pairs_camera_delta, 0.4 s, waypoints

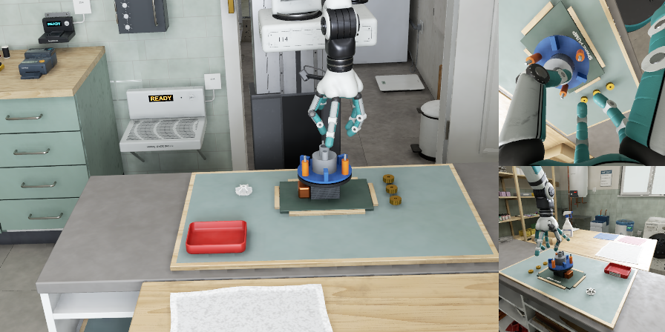R 215 -90 1655, 5 89 44, 100 -5 -3, 46, tips 0 -38 147, 112 -36 129, 16 23 147, -16 22 147, -112 -36 130. Base. Camera 849, -6 -89 -44

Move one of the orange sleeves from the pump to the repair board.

position x=-20 y=-5 z=+13 rotation rx=+0.0 ry=+1.0 rz=+0.8 grip=-19 thumb thumb_x=+0 thumb_y=+14 thumb_z=-1 index index_x=+0 index_y=+0 index_z=+0 middle middle_x=-4 middle_y=-5 middle_z=+0 ring ring_x=+4 ring_y=-5 ring_z=+0 little little_x=-2 little_y=-1 little_z=-2 | base forward=+0 left=+0 turn_left=+0.0
